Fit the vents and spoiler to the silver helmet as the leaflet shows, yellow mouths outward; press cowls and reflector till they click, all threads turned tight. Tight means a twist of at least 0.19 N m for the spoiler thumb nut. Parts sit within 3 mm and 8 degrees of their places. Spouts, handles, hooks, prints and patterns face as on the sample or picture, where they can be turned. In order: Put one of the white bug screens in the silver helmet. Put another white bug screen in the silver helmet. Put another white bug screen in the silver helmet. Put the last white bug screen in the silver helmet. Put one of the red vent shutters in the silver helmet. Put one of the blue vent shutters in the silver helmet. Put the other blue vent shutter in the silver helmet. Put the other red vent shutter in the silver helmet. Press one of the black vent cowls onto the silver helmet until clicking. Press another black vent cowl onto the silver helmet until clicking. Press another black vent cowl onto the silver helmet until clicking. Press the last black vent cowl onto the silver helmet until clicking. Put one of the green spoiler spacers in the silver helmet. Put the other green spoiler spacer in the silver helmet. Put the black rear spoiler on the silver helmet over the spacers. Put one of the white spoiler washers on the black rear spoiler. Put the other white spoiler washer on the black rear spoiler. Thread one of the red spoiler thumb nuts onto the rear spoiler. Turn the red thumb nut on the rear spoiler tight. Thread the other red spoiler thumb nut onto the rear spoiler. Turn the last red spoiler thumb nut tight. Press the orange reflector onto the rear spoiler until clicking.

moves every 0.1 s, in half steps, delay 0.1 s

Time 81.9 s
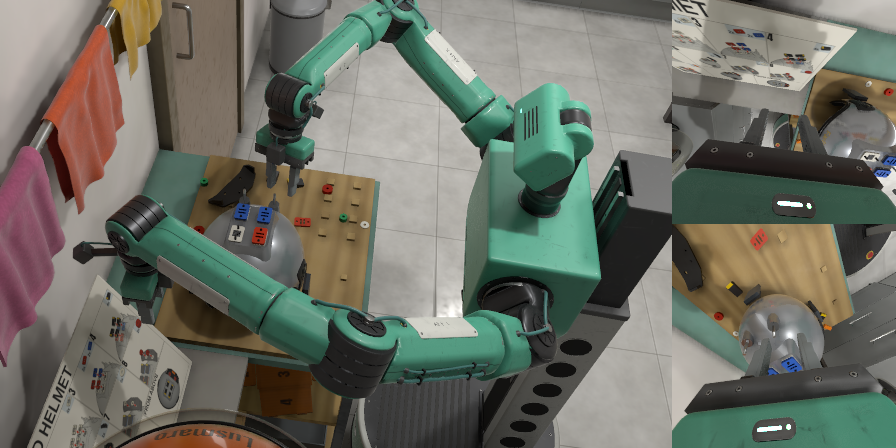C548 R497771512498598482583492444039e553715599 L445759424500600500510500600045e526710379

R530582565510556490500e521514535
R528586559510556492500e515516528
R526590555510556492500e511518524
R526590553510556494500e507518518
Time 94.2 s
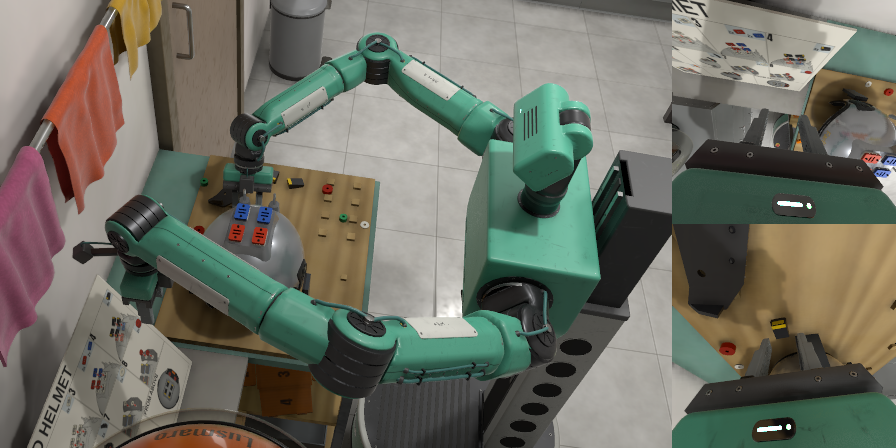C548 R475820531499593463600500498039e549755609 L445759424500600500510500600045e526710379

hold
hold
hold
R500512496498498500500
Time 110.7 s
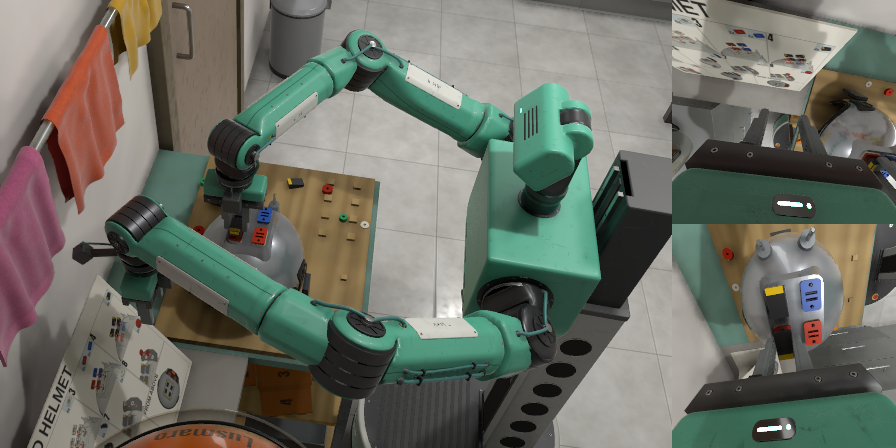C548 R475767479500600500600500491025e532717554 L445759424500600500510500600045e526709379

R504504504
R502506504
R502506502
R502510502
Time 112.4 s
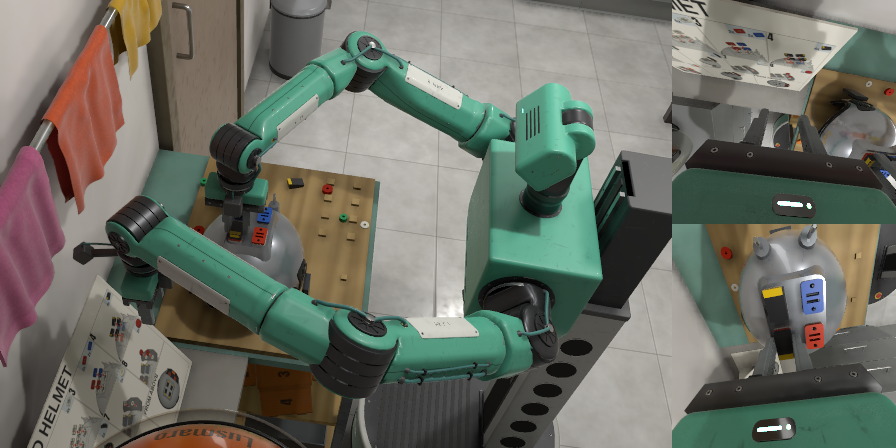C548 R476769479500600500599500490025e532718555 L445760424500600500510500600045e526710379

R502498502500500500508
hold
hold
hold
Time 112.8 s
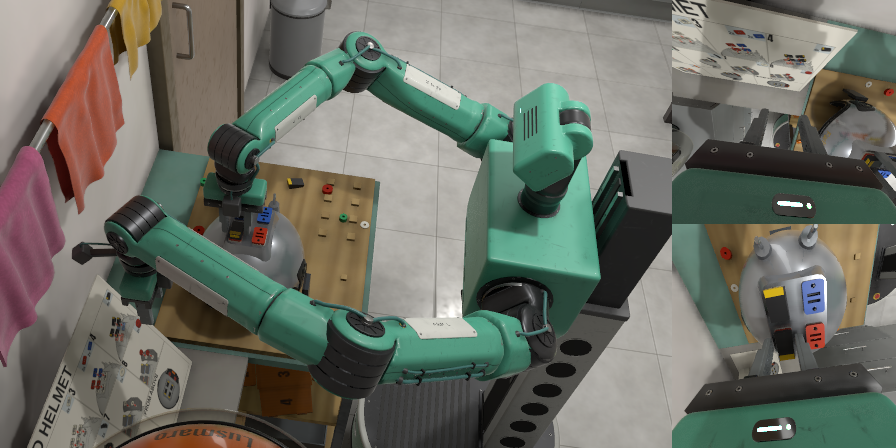C548 R475769479500600500599500490033e532718555 L445759424500600500510500600045e526709379

hold
hold
R502486502
R504472504500502500500
R509462518500508500500
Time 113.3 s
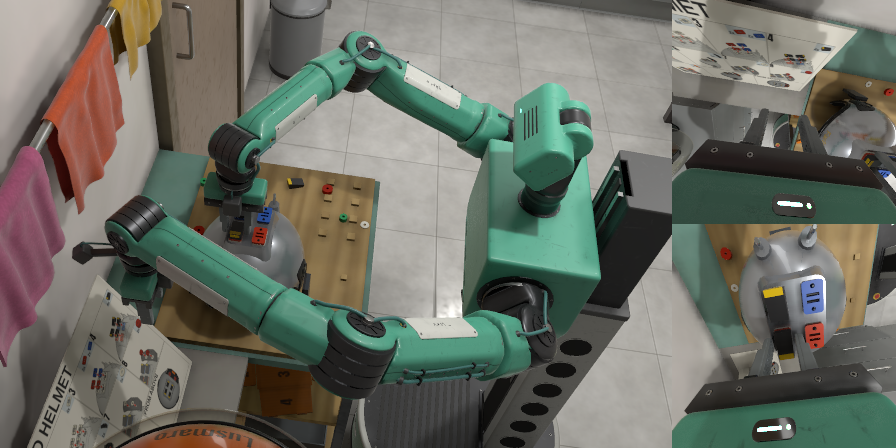C548 R475767479500600500599500490033e532717555 L445759424500600500510500600045e526709379

R513462540500518500506
R520478571500526500500
R527498597500534500500e529486587
R532516611500536500500e535492599
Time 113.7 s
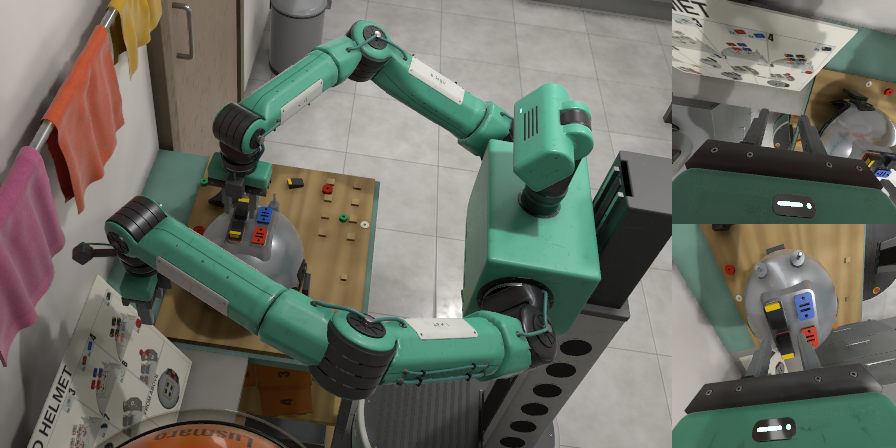C548 R478762490500600500597500476039e537713567 L445759424500600500510500600045e526709379

R534524611500538500500
R533532607500538500500
R531538605500536498500
R533548601500536498500
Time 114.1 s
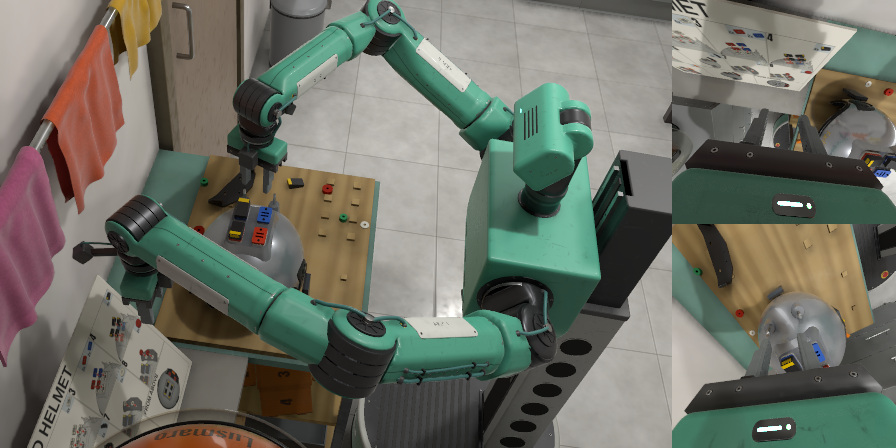C548 R484768512499600500587500450039e545714588 L445759424500600500510500600045e526710379

R533554597500538500500e542518577
R533560595502538500500
R533562591502536500500
R533568587500536498500
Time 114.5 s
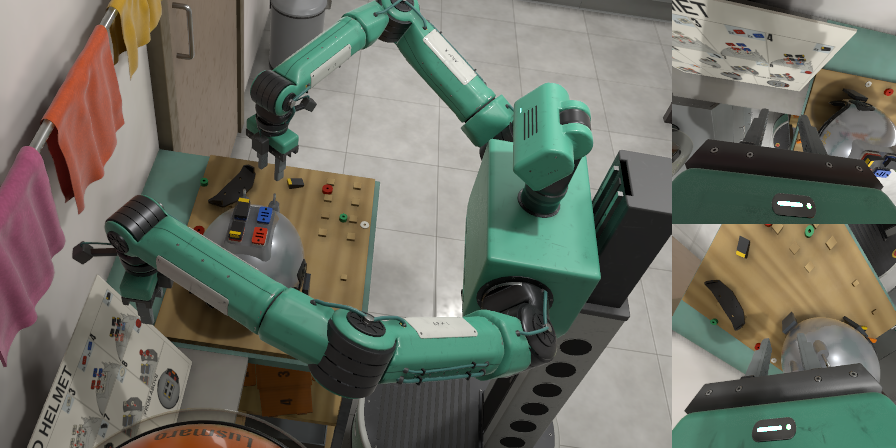C548 R491779533499600500570500429039e555718604 L445759424500600500510500600045e526710379

R533574583500538500500
R531576581502538500500
R533574581502536500500e542530549
R533572581500534500500
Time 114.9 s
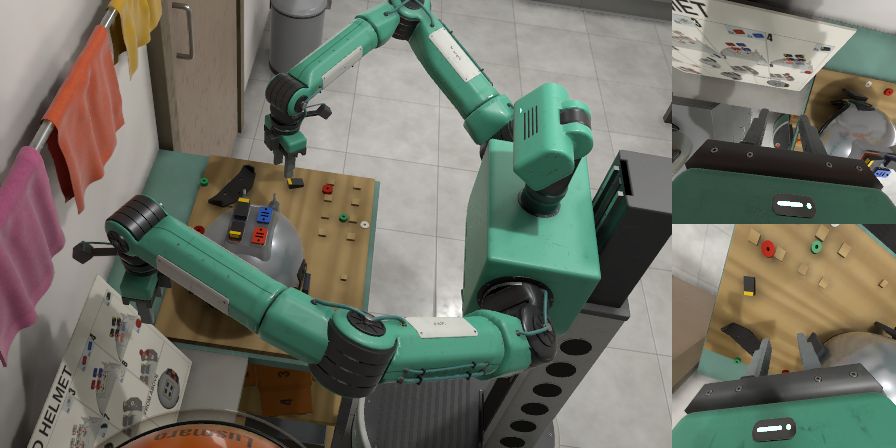C548 R497795551500600500548500412039e564726617 L445759424500600500510500600045e526710379

R531572579500530500500
R526572571500522500500
R522568559500514500500
R517558541500508500500
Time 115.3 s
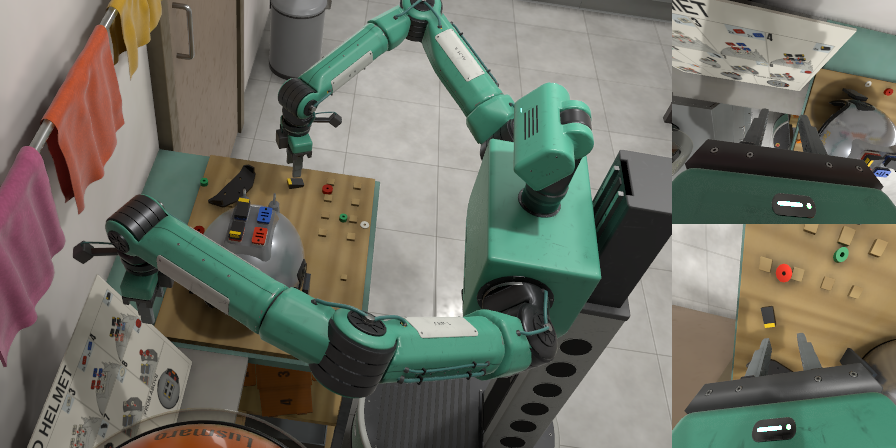C548 R502811566499600500530500405039e573734625 L445759424500600500510500600045e526710379

R513546526
R508532514e498506500
R504520506e494500496
R502508500e492504496
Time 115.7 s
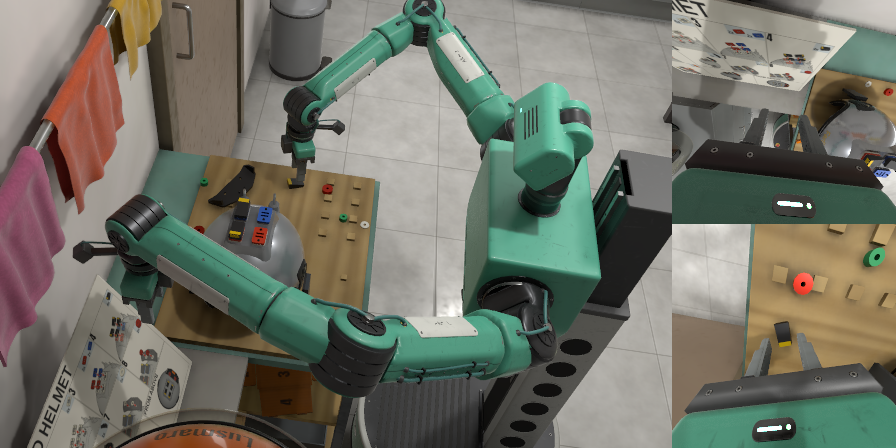C548 R504820572500600500528500404039e575736627 L445759424500600500510500600045e526710379

R502504500
hold
hold
hold
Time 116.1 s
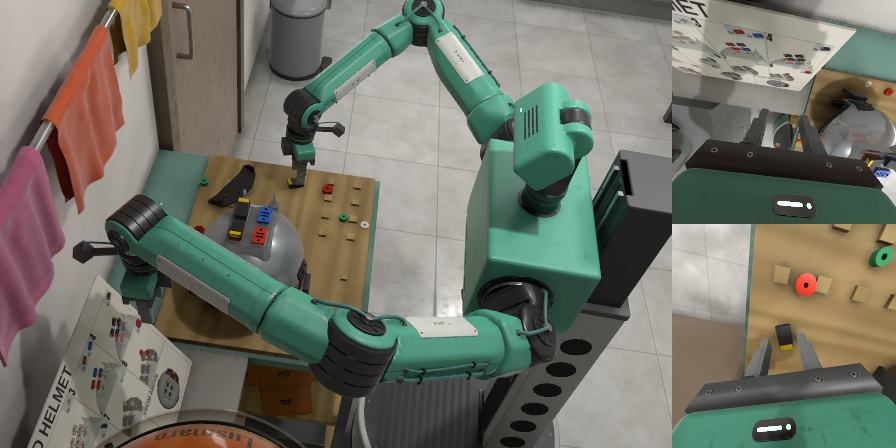C548 R504821572499600500528500404039e575737627 L445759424500600500510500600045e526710379

hold
R500498498
R500498496
R500498496
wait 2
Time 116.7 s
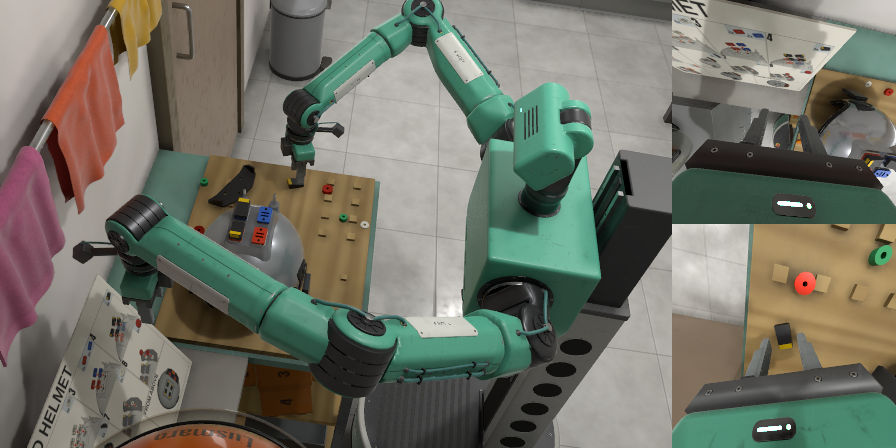C548 R504821571499600500528500404039e574737627 L445759424500600500510500600045e526710379

hold
R500510498
R498522496
R498532498
R500530498
R502520500
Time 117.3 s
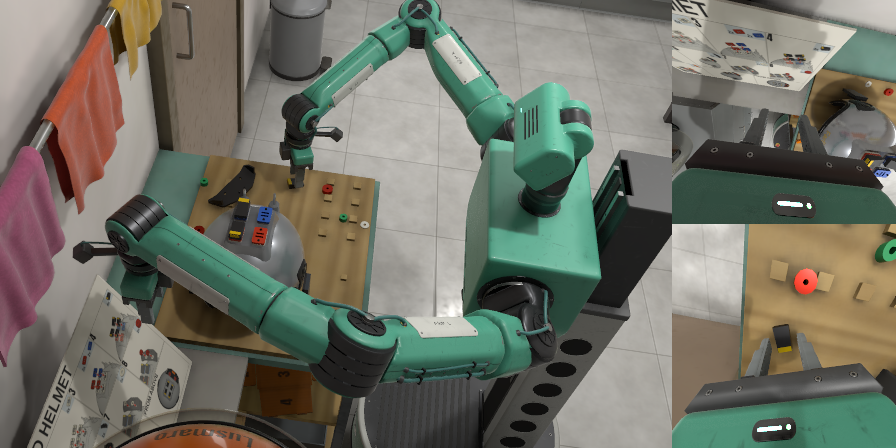C548 R503826571500600500528500404039e572739626 L445759424500600500510500600045e526710379

R502510500
hold
hold
R502498500502500500476
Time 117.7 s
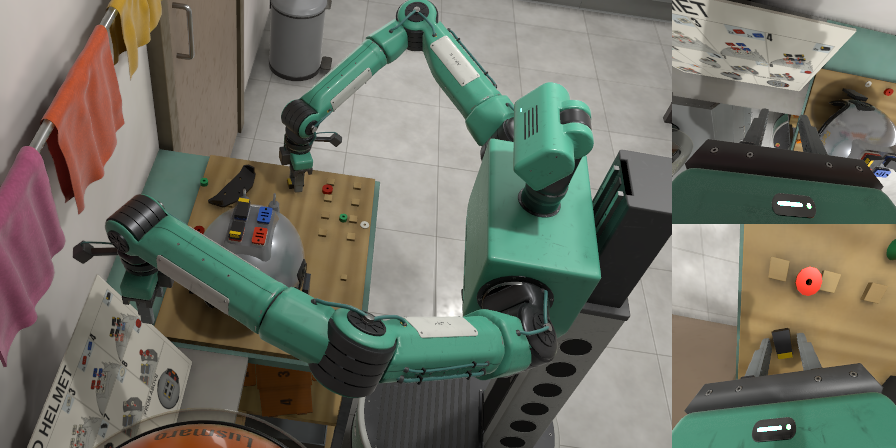C548 R503828571499600500528500404039e572740626 L445759424500600500510500600045e526710379

hold
hold
hold
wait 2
R502486498
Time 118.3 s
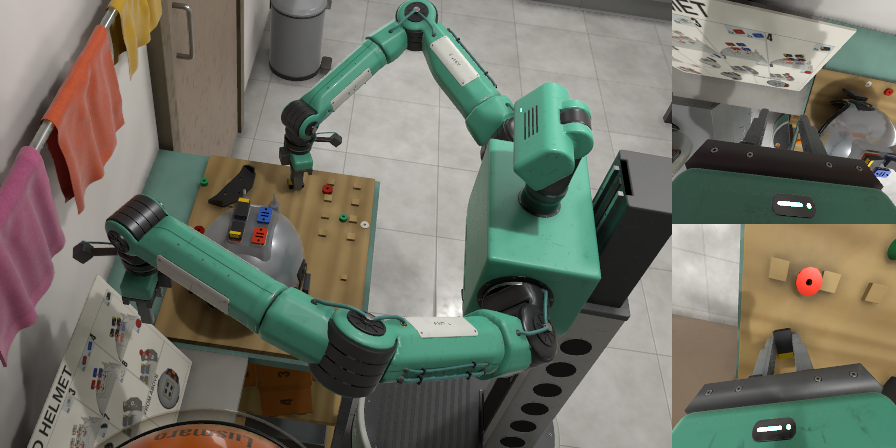C548 R503828571500600501528501404025e571740626 L445759424500600500510500600045e526710379

R502470496
R499444484500496500500
R499426468500490500500e492468486
R496416446500480500500e479462477
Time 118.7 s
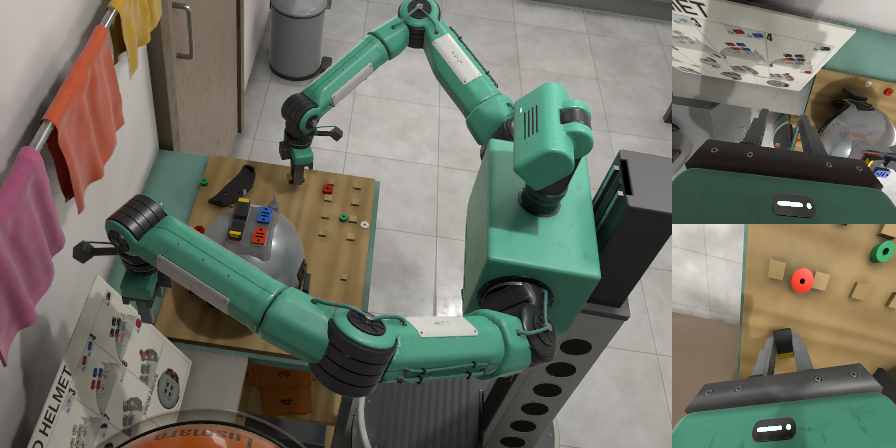C548 R503818568499600500531501405025e572736625 L445759424500600500510500600045e526710379

R496414432500472500500e471460469
R491414422500468500500e463458461
R489416420500468500500e461460457
R489418418498468498500e458462451
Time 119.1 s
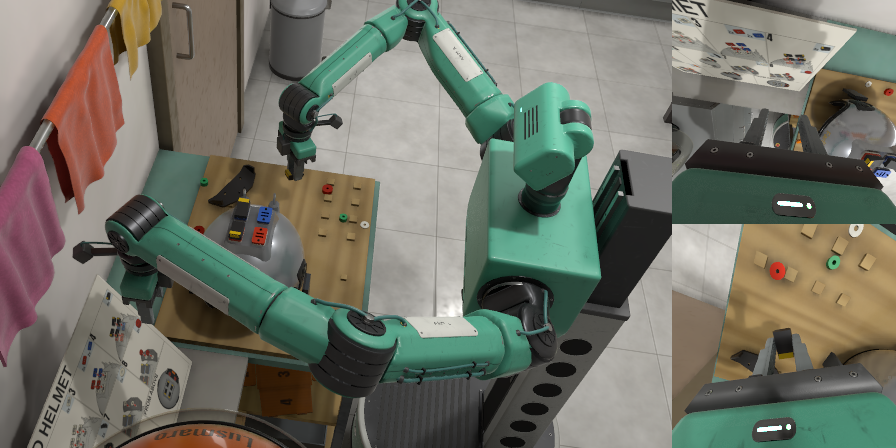C548 R501801553499600501551501414025e566727618 L445759424500600500510500600045e526710379

R487420418498466498500
R485420418500466500500
R485420418500468502500
R483422416500468500500
